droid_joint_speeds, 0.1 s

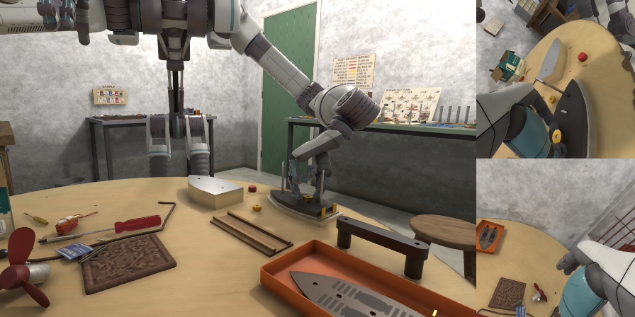R joints 82 58 -52 131 -126 93 -119, 614 -212 421, 0 0 -100, 100 0 0, 119, tips 21 -14 152, 30 130 154, 6 130 155. L joints 38 45 -26 92 87 -78 -105, 621 294 51, 31 -13 -94, 40 92 0, 11, tips 22 -36 153, 23 -80 154, 9 -55 79. Torso joints 502. Base. Camera 1235 -54 291, -95 25 -21, 25 97 0

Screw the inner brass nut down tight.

[-0.01, -0.01, -0.01, -0.03, 0.00, -0.02, -0.02, 0.00, 0.000, 0.000, 0.000, 0.000, 0.000, 0.000, 0.000, 0.000, 0.000, -0.50, 0.03, 0.25, 0.58, -0.94, 0.98, 1.85, 0.89, 0.000, 0.000, 0.000, 0.000, 0.000, 0.000, 0.000, 0.000, 0.000, 0.000, 0.000, 0.000, 0.00]
